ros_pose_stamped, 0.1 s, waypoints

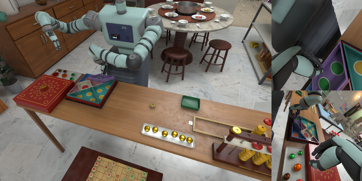R 298 -404 221, -1 0 -100, 63 77 -1, 12, tips 13 27 104, 18 52 105, 3 52 105. L 293 -81 62, 35 -5 -94, 93 -12 35, 0, tips 12 -32 104, 17 -45 105, 3 -44 105. Base. Camera 1030 419 727, -68 -23 -70, -32 95 -1
right_pose: {position: {x: 0.2983, y: -0.4037, z: 0.2208}, orientation: {x: -0.336, y: -0.942, z: 0.001, w: 0.004}}
right_gripper: {position: 0.0119}
right_thumb: {thumb_x: 0.0126, thumb_y: 0.0271, thumb_z: 0.1042}
right_index: {index_x: 0.0177, index_y: 0.0516, index_z: 0.1054}
right_middle: {middle_x: 0.0031, middle_y: 0.0515, middle_z: 0.1052}
left_pose: {position: {x: 0.2932, y: -0.0806, z: 0.0615}, orientation: {x: 0.738, y: 0.651, z: 0.115, w: 0.136}}
left_gripper: {position: 0.0000}
left_thumb: {thumb_x: 0.0122, thumb_y: -0.0323, thumb_z: 0.1043}
left_index: {index_x: 0.0175, index_y: -0.0450, index_z: 0.1046}
left_middle: {middle_x: 0.0034, middle_y: -0.0436, middle_z: 0.1053}
base: {forward: 0.0000, left: 0.0000, turn_left: 0.000}

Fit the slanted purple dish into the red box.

right_pose: {position: {x: 0.2983, y: -0.4032, z: 0.2210}, orientation: {x: -0.336, y: -0.942, z: 0.002, w: 0.004}}
right_gripper: {position: 0.0129}
right_thumb: {thumb_x: 0.0126, thumb_y: 0.0274, thumb_z: 0.1043}
right_index: {index_x: 0.0177, index_y: 0.0514, index_z: 0.1054}
right_middle: {middle_x: 0.0031, middle_y: 0.0509, middle_z: 0.1051}
left_pose: {position: {x: 0.2938, y: -0.0806, z: 0.0458}, orientation: {x: 0.738, y: 0.651, z: 0.115, w: 0.136}}
left_gripper: {position: 0.0004}
left_thumb: {thumb_x: 0.0116, thumb_y: -0.0424, thumb_z: 0.1006}
left_index: {index_x: 0.0172, index_y: -0.0402, index_z: 0.1030}
left_middle: {middle_x: 0.0038, middle_y: -0.0389, middle_z: 0.1031}
base: {forward: 0.0001, left: 0.0002, turn_left: 0.000}
